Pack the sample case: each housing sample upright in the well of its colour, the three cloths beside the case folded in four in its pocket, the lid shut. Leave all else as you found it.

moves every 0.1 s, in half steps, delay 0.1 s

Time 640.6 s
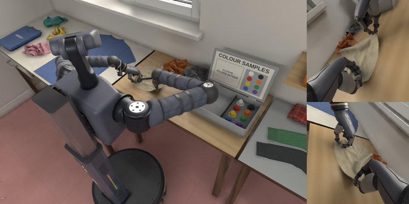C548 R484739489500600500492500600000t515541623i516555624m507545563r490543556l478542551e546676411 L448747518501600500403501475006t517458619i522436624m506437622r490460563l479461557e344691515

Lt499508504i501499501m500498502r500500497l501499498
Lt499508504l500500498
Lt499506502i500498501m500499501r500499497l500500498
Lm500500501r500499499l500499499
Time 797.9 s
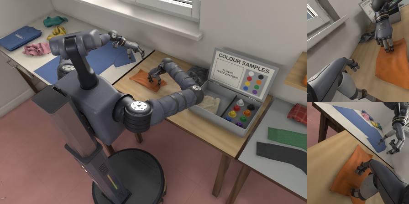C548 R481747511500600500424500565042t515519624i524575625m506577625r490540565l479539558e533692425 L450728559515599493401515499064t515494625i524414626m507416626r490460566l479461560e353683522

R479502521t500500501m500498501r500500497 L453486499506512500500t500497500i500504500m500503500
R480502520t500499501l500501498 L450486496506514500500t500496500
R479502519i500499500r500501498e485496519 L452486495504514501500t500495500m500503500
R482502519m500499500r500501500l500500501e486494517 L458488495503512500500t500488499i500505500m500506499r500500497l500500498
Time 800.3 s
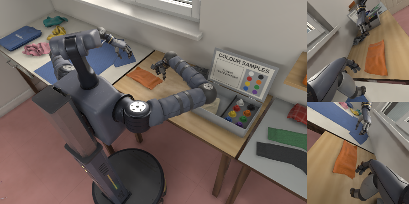C548 R493726503500600500452500588050t515515624i524579625m506579625r490540566l479539560e544679413 L431722558514599498403514518050t515485624i524421626m507421625r490460566l479461560e340679517

Rt499497501i499504501m500495499
Rt500489502i497511502m499483489
Rt500484501i495520501m499470471
Rt501482499i494519499m500470458
Rt500483497i494514497m501484464
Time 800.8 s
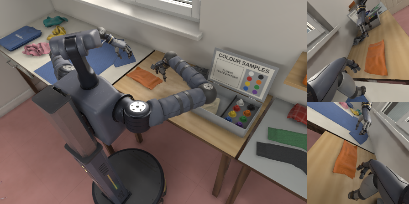C548 R493726503500600500452500588058t515502626i520596627m505555605r490540566l479539560e544679413 L431722558514599498403514518050t515485624i524421626m507421625r490460566l479461560e340679517

Rm501494478
hold
Ri500502499m500499496
hold
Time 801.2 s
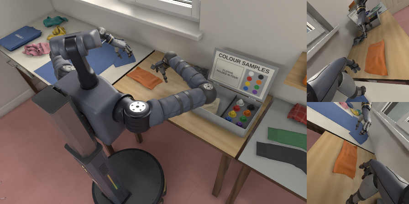C548 R493726503500600500452500588070t515488623i515603624m506544575r490540566l479539560e544679413 L431722558514599498403514518050t515485624i524421626m507421625r490460566l479461560e340679517

hold
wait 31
R504498496500502500500i500503499
R511494491500506500500t500503501i500501500
R521490484500512500500
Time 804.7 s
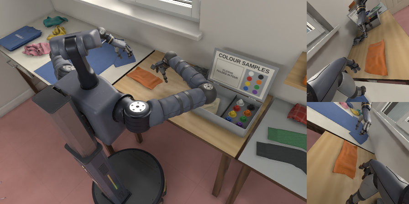C548 R493726503500600500453500588070t515488623i515602625m506544574r490540566l479539560e544679413 L431722558514599498403514518050t515485624i524421626m507421625r490460566l479461560e340679517

R530488479499516501500t500505501i500499500
R538486473500520503500t500508502i500494502l500500499
R544484470500522503500t500504500i500496500l500501500
R545484469499524501500t500504501i500495501
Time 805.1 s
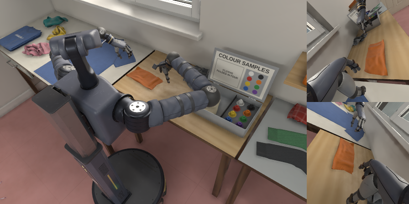C548 R499723499499600499463500593064t515493625i515600625m506544574r490540566l479539560e547678406 L431722558514599498403514518050t515485624i524421626m507421625r490460566l479461560e340679517

R545486469499524501500t500508501i500491501m500500497r500501498l500501498
R545488469500524503500t500502500i500499500m500500501r500501500l500499500
R545488469500524503500t500504500i500496500m500500499r500500499l500500499
R545490469499524501500t500497499i500502499m500500502r500500501l500499501
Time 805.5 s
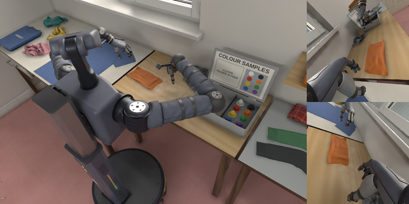C548 R509720492497600500480500598052t515501626i516592627m506544573r490540565l479540558e551676396 L431722558514599498403514518050t515485624i524421626m507421625r490460566l479461560e340679516

R544494470499524501500t500501499i500499499r500500501l500500501e508486460
R542496469500524503500t500501499i500498499
R542498469500524503500t500503500i500497500
R544498467500526503500t500504500i500495500
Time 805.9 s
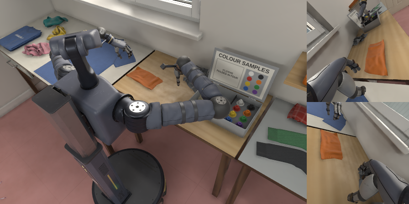C548 R518719485495600500498500600052t515501625i516592625m506544574r490540566l478539560e552674387 L431722558514599498403514518050t515485624i524421626m507421625r490460566l479461560e340679516

R545500469500526503500t500505500i500495500
R546502467500526503500
R544502467501526504500t500504500i500495500
R544500467501526504500t500504500
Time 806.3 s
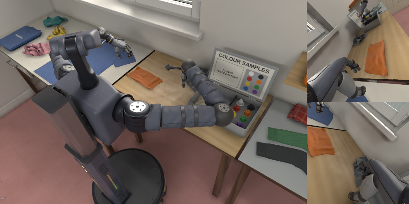C548 R527719479493600502517500599044t515505624i516586625m506544574r490540566l478539560e553674377 L431722558514599498403514518050t515485624i524421626m507421625r490460566l479461560e340679516

R544500467501526504500t500504500i500496500
R544502470501526504500t500504500
R541504470500526503500t500504500i500496500
R539504471500526503500i499497500
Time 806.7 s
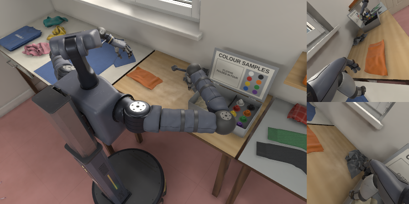C548 R538719471490599505538499593037t515510624i516582625m506544574r490540566l478539560e552674366 L431722558514599498403514518050t515485624i524421626m507421625r490460566l479461560e340679516

R538504473501526504500t500503500i500496500
R535508473501524504500t500504500i500498500
R532516476501524501500t500502500i500497500
R525528480501522501500t500509499i500490499m500500498r500500498l501500498e497496480
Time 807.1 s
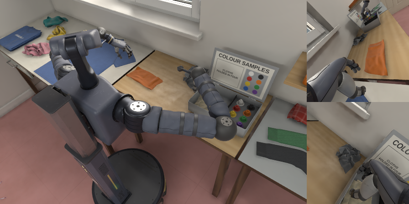C548 R545720465488599508554500584031t515514624i515578625m506544574r490540566l478539560e551674360 L431722558514599498403514518050t515485624i524421626m507421625r490460566l479461560e340679516

R518534484501518501500t500502500i500498500m500500499r499500500l501500500e497500486
R514528489501512501500t500508499i500494499m500500499r500500499l500500499
R510518493500508500500t500498500i500504500m500500501r500500501l500500501
R506508497
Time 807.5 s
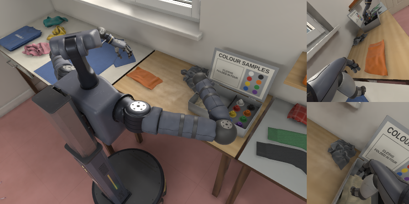C548 R549726463488599510564499577024t515519624i515573625m506544573r490540565l479539559e551674358 L431722558514599498403514518050t515485624i524421626m507421625r490460566l479461560e340678517

R500504500500502500500
hold
hold
R497512500503500500500
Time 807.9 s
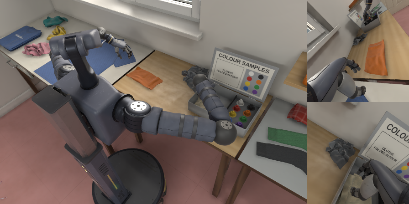C548 R550727462489599510565499576027t515517624i515576625m506543574r490540566l479539560e551675358 L431722558514599498403514518050t515485624i524421626m507421625r490460566l479461560e340679517

R496528501504500501500
R494540500
R494546500
R494546500
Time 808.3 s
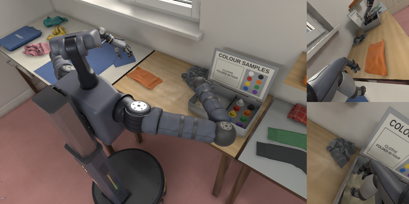C548 R549732463488599512565499576027t515517624i515576625m506543574r490540566l479539560e550676358 L431722558514599498403514518050t515485624i524421626m507421625r490460566l479461560e340679516

R496542501
R496534501
R494528500
R497522500
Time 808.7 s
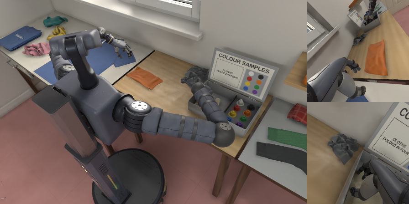C548 R548741463488599512565499576027t515517624i515576625m506543574r490540566l479539560e550680359 L431722558514599498403514518050t515485624i524421626m507421625r490460566l479461560e340679516

R500518500
R500512500
R500510500
hold
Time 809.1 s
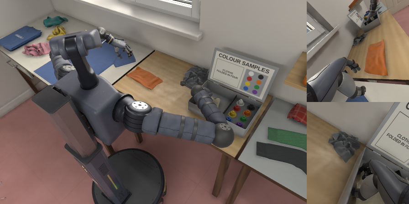C548 R547745463488599512565498576027t515517624i515576625m506543574r490540566l479539560e550682360 L431722558514599498403514518050t515485624i524421626m507421625r490460566l479461560e340679516

hold
R500504500
Rt500504500i500497500
Rt501513499i501489499m500500498r500500498l500500498
Rt502521496i502481496m500500497r500500497l501500497
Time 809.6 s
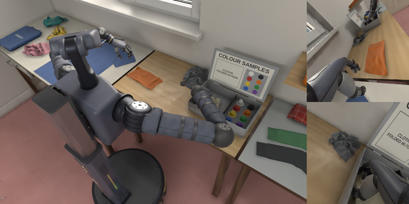C548 R547746463488599512565499576027t515517624i515575625m506543574r490540566l479539560e550682360 L431722558514599498403514518050t515485624i524421626m507421625r490460566l479461560e340679516

Rt502521496i502482496m500500497
Rt501513497i501490498m500500497r500500497l501501497
Rt499502501i499500501m500500497r500500497
Rt499497502i499503502m500500497l500500498
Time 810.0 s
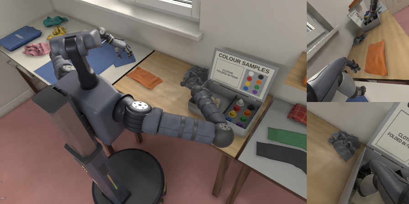C548 R548746463488599512565499576000t517538621i517557622m506543570r490540562l479540556e550682360 L431722558514599498403514518050t515485624i524421626m507421625r490460566l479461560e340679516

Rt499496502i499504502
Rt499492502i499507502m500500502r500500502l501500501
Rt499488502i499510502m500501504r500501504l500500502
Rt499487502i499511502m500501504r500500504
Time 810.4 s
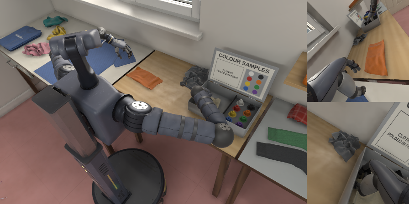C548 R547746463488599512565498576002t516535622i516560624m506543568r490540561l479539555e550682360 L431722558514599498403514518050t515485624i524421626m507421625r490460566l479461560e340679517

Rt499488501i499509501m500500502r500500503l500500502
Rt499490501i499507500m500500502l500500502
Rt499492501i499505500r500500501
Rt499493501i499504500m500500502l500500502
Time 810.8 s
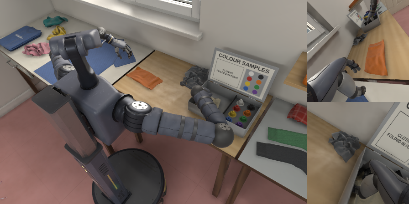C548 R547746463488599512565498576018t515524624i515571625m506544572r490540565l479539558e550682360 L431722558514599498403514518050t515485624i524421626m507421625r490460566l479461560e340679517

Rt500502500i500497500
Rt500512498i501488498m500499498r500500498l500500499
Rt501520495i502480495m500500497r500500497l501500497
Rt502521494i503480494m500500497
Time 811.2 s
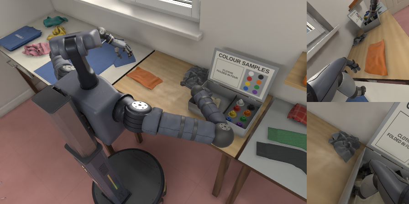C548 R547746463488599512565498576017t515525624i515570625m506544574r490540565l479539559e550682360 L431722558514599498403514518050t515485624i524421626m507421625r490460566l479461560e340679516

Rt501516496i502486496m500500497r500500497l501501498
Rt500505500i500496500m500500497r500500497l500500498
Rt500503500i500498500m500500497l500500498
Rt500502500i500498500m500500497r500500497l500500498
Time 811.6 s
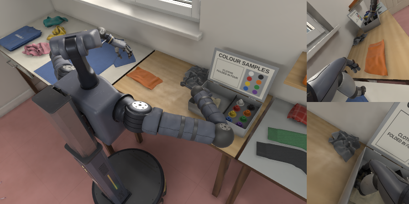C548 R548746463488599512565498576000t516540621i517556622m506544569r491540562l479540556e550682360 L431722558514599498403514518050t515485624i524421626m507421625r490460566l479461560e340679516

Rt500501500i500499500
Rt500498501i500501501m500499500r499500500l501500500
Rt499496503i499505503m500500508r499500507l500499506
Rt499498503i499503503
Ri499501502
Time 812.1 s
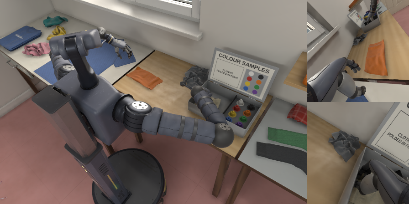C548 R547746463488599512565498576000t516539622i516557624m507543569r490540561l479540555e550682360 L431722558514599498403514518050t515485624i524421626m507421625r490460566l479461560e340679516

Rt499502501i500497501
Rt499504500i500495500
Ri501494500
Rt500506500i501493499
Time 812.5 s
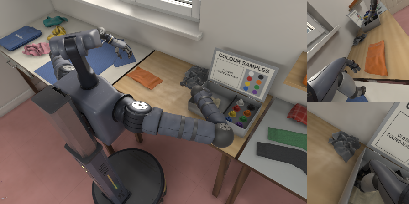C548 R547745463488599513565498576000t515540625i516557626m507544575r490540566l478539560e550682360 L431722558514599498403514518050t515485624i524421626m507421625r490460566l479461560e340679516

Ri501492498
Ri501495499
Rt500510496i502486496m500500499r500500499l500500499
Rt502518492i504478492m500500497r500500497l501500497
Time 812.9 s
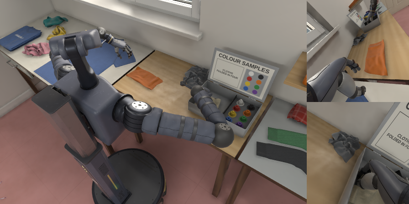C548 R547745463488599513565498576000t515541626i516556627m506544575r490540566l478539560e550682360 L431722558514599498403514518050t515485624i524421626m507421625r490460566l479461560e340679516

R501506499t502527489i505471487
Rm500500497r500500497
Rm500500497r500500497l501501497
Rm500500497
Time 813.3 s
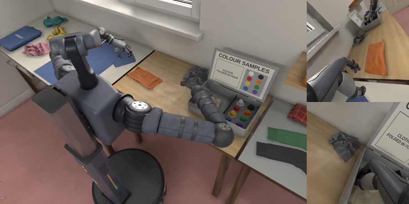C548 R548745463488599512565498576000t516541626i517555626m507544572r490540563l479539557e550682360 L431722558514599498403514518050t515485624i524421626m507421625r490460566l479461560e340679516

Rm500500497r500500497
Rm500500497r500501497l500500498
Rm500500497l500500498
R501504499m500500497r500501497l500500498
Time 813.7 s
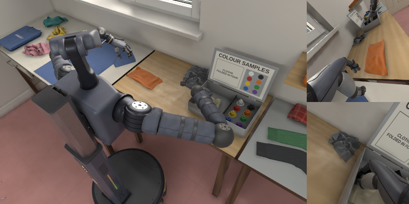C548 R547745463488599512565498576000t516541626i517555627m507544567r490540559l479540554e550682360 L431722558514599498403514518050t515485624i524421626m507421625r490460566l479461560e340679516

R501500499m500500497l500501498
R503492497m500500497r500501498
R504484496m500501498
R504476496499500499500r500501499l500501499
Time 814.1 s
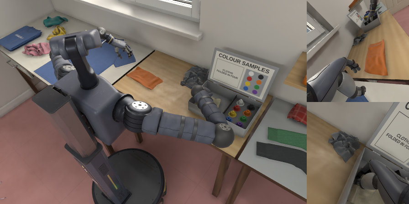C548 R548744462488599512565499576000t516541626i517555627m507544564r490541557l478541552e550681359 L431722558514599498403514518050t515485624i524421626m507421625r490460566l479461560e340679517

R504474496497500497500r500502499
R506474494496500496500
R510474493497500494500
R510474493497500494500
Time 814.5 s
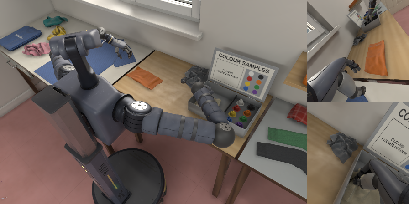C548 R549739461490599510565499576000t516541626i517555627m507545563r490543556l478542551e550679358 L431722558514599498403514518050t515485624i524421626m507421625r490460566l479461560e340679516

R510476490494500494500
R508474491494500494500
R510474493494500494500
R508476494494500494500
